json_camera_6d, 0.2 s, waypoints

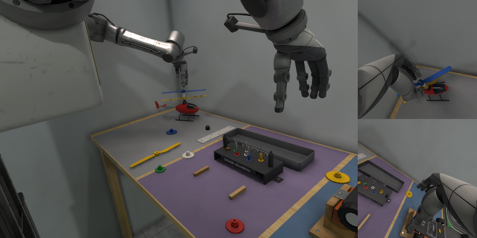R 243 -44 478, 12 93 34, 83 -28 49, 104, tips 9 -10 133, 25 112 135, 7 113 135, -11 113 131. L 28 -184 1154, 11 94 33, -7 34 -94, 32, tips 15 -27 134, 25 -75 136, 7 -75 135, -11 -43 71. Base. Camera 424, -12 -93 -34
{"right": {"position": [0.243, -0.044, 0.478], "rotation": [-0.551, -0.223, 0.804, 0.826, -0.281, 0.489], "gripper": 0.104, "thumb": [0.009, -0.010, 0.133], "index": [0.025, 0.112, 0.135], "middle": [0.007, 0.113, 0.135], "ring": [-0.011, 0.113, 0.131]}, "left": {"position": [0.028, -0.184, 1.154], "rotation": [0.992, -0.077, -0.100, -0.068, 0.343, -0.937], "gripper": 0.032, "thumb": [0.015, -0.027, 0.134], "index": [0.025, -0.075, 0.136], "middle": [0.007, -0.075, 0.135], "ring": [-0.011, -0.043, 0.071]}, "base": [0.000, 0.000, 0.000]}

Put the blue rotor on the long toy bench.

{"right": {"position": [0.243, -0.044, 0.478], "rotation": [-0.551, -0.223, 0.804, 0.826, -0.281, 0.489], "gripper": 0.104, "thumb": [0.009, -0.010, 0.133], "index": [0.025, 0.112, 0.135], "middle": [0.007, 0.113, 0.135], "ring": [-0.011, 0.113, 0.131]}, "left": {"position": [0.019, -0.185, 1.175], "rotation": [0.981, -0.060, -0.183, -0.151, 0.348, -0.925], "gripper": 0.032, "thumb": [0.015, -0.026, 0.134], "index": [0.025, -0.075, 0.136], "middle": [0.007, -0.075, 0.135], "ring": [-0.011, -0.043, 0.071]}, "base": [0.000, 0.000, 0.000]}
